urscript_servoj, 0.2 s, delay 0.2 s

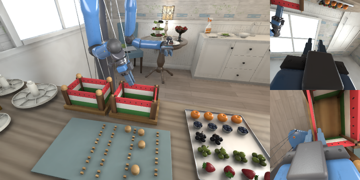R joints 22 -16 130 15 -97 -37, 388 -275 142, 37 14 -92, 34 -94 0, 20. L joints 22 -13 102 90 -80 89, 452 130 202, 54 -84 0, 84 54 0, 24. Torso joints 765. Base. Camera 768 -806 539, -46 68 -57, 83 55 -1
servoj([0.3778, -0.2714, 2.2686, 0.2677, -1.6845, -0.6506]) # right
rq_move(201) # right
servoj([0.3846, -0.2231, 1.7725, 1.5730, -1.3889, 1.5482]) # left
rq_move(191) # left
set_torso([0.765])
set_base([0.000, 0.000, 0.0000])

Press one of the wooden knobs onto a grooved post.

servoj([0.4620, -0.1453, 2.2771, 0.2935, -1.8277, -0.6656]) # right
rq_move(125) # right
servoj([0.3827, -0.2227, 1.7722, 1.5723, -1.3869, 1.5486]) # left
